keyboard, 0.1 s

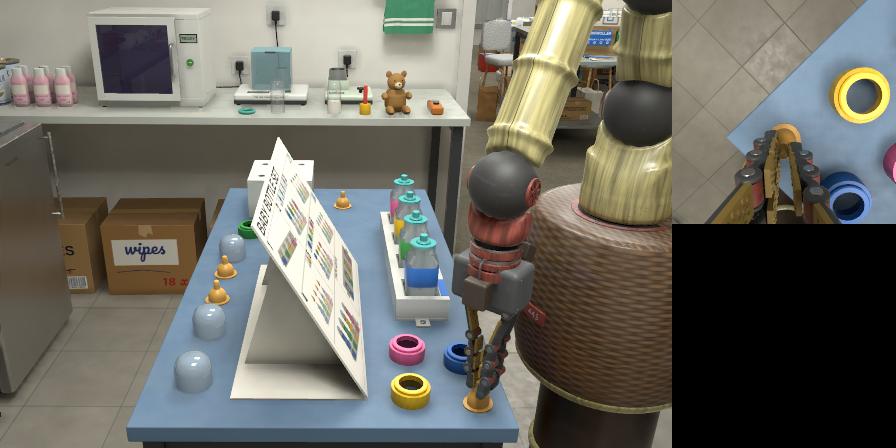R 202 533 736, 0 100 0, -75 0 66, 9. Base. Camera 578, 0 39 92, 100 -1 0

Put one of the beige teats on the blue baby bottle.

> a1 r7 w1 x2
